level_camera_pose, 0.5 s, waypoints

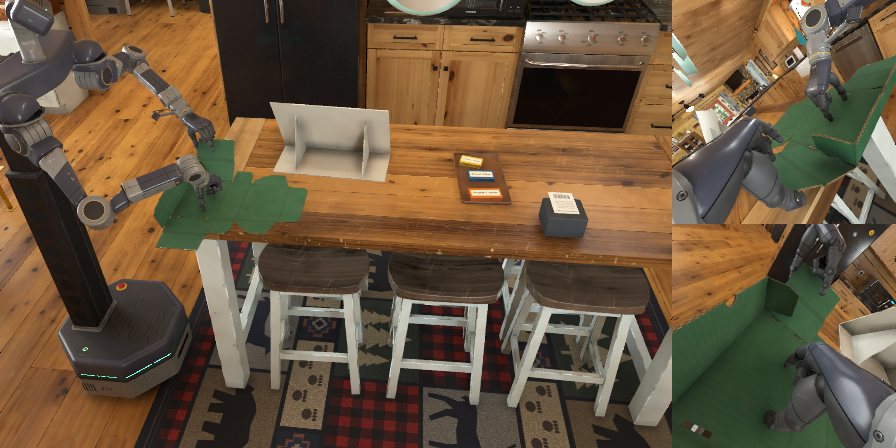R -463 1154 1589, 1 100 1, 12 -1 99, 49, tips 16 3 124, 15 90 125, 6 43 72, -10 40 64, -21 40 58. L -496 1078 1806, 31 91 -27, -69 41 60, 55, tips 16 2 124, 15 -93 125, 6 -44 74, -10 -41 66, -22 -39 60. Base. Camera 1170, -1 62 78, 100 2 0
R384788647501600501512499599049t500500500i500500500m500500500r500500500l500500500 L376769702531591473431541560055t500500500i500500500m500500500r500500500l500500500 B500500500

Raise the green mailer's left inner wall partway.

R384793647500600500512501599048t499502500i500501500m500500499r500500499 L372761684512596474460529587050t498494500
